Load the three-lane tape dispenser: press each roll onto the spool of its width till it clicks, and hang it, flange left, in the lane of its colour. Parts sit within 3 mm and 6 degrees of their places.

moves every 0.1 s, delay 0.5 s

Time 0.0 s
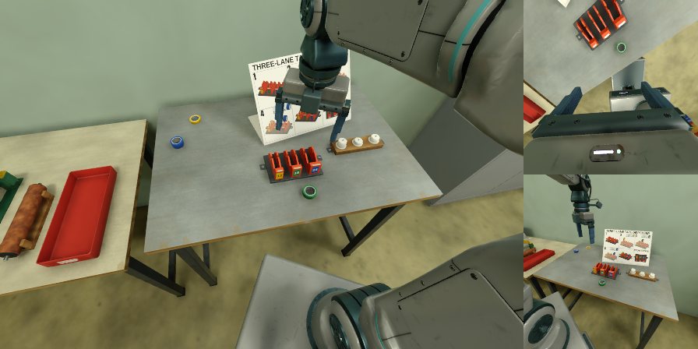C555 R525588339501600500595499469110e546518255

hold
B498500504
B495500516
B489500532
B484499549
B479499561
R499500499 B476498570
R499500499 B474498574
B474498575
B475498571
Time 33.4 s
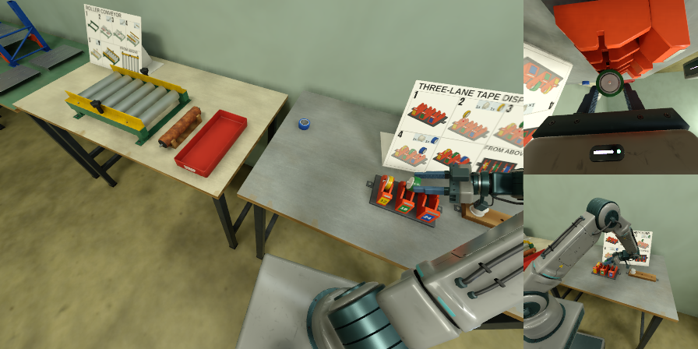C555 R619646345423551537456499410047e614555284

R500504500
hold
R500501499
hold
R500501499500500500517
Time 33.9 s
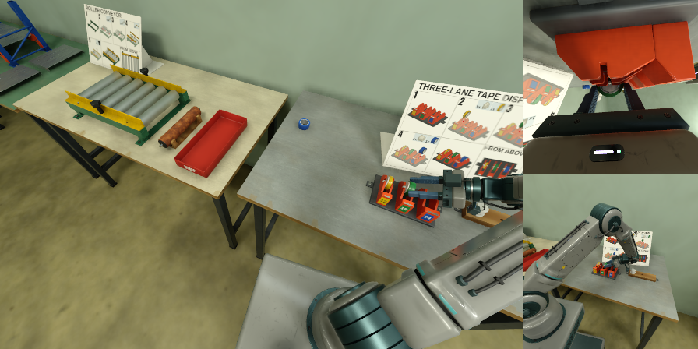C555 R619653345423551537456499410047e617559285

hold
hold
hold
hold
hold
R499490500
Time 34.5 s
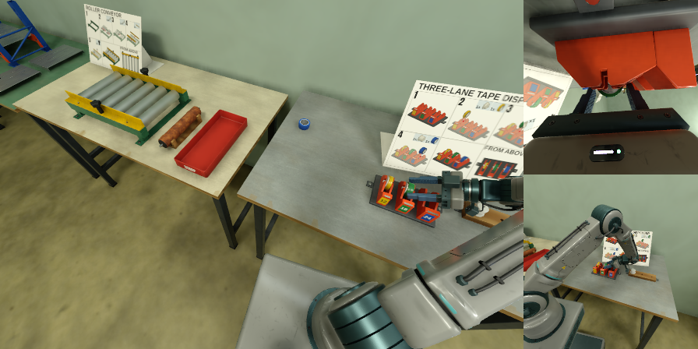C555 R619654345423551537456499410064e618560286

R498481502500499499500
R488478513500498496500
R478482525499497493500
R472488532499496488500
R472493532499495484500
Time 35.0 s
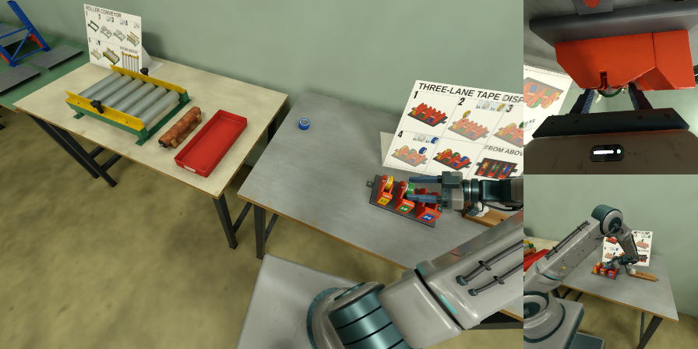C555 R619654345423551537456499410064e617560286

R472497531499494482500
R473499530499493482500
R473499530499493482500
R473499530499493482500
R473499530499494481500
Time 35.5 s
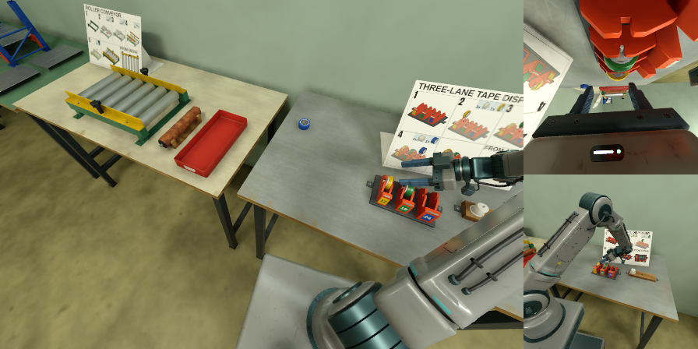C555 R611646355428562533461503408064e608551289

R474500530499494481500
R474500530499493482500
R474501530499493482500
R473502530500494481500
R473501530500494481500
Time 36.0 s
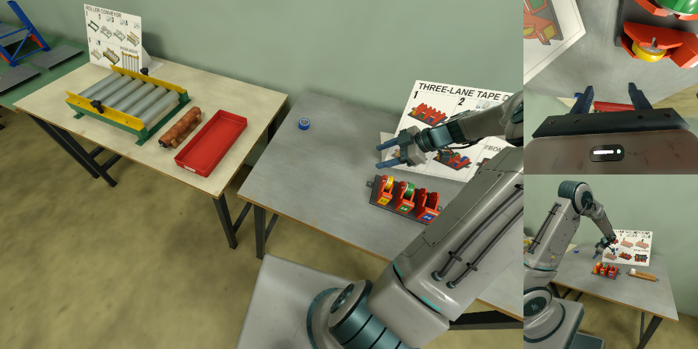C555 R597645371448582524475512404064e591543297

R473502530499493482500
R474503530499493482500
R474503530499494481500
R474502529499494481500
R474503529499493482500
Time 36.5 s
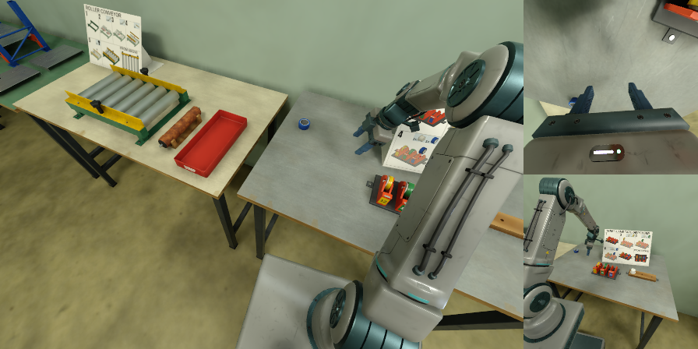C555 R583646386476595518492517402064e574540306

R475504530499493482500
R475505530499493481500
R474505529499494481500
R475505529500494482500
R475506530500493482500
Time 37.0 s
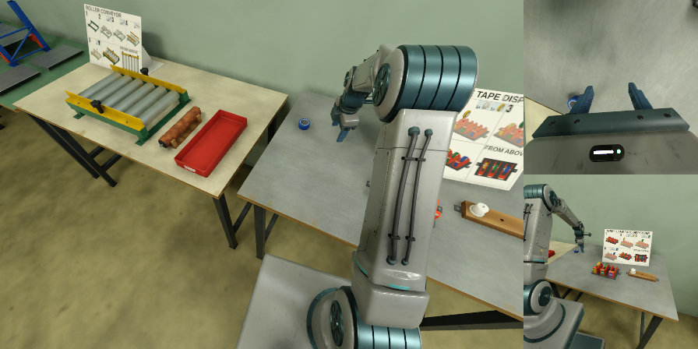C555 R570647402506599515509514401064e554544317

R474508531499493482500
R473510532499494483500
R478511527500496489500
R484512520500498494500
R492510511
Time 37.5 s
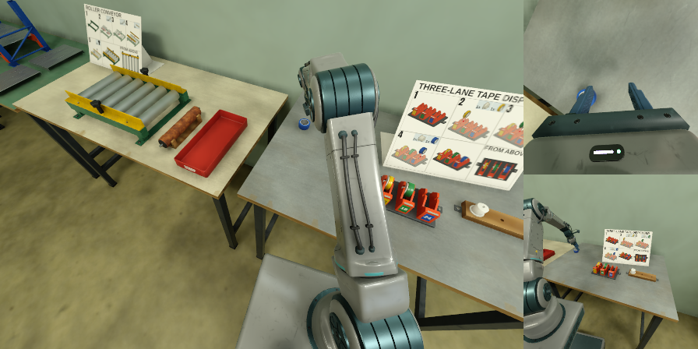C555 R557649418536592516525507403064e533557327

R496509505
R500505501
R501502500
R501501500
R500501500
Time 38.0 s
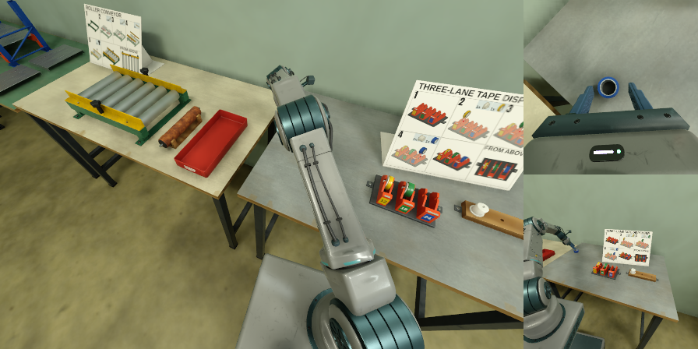C555 R545654431553583518533500405064e521578336

hold
hold
hold
R502508500
R503516501
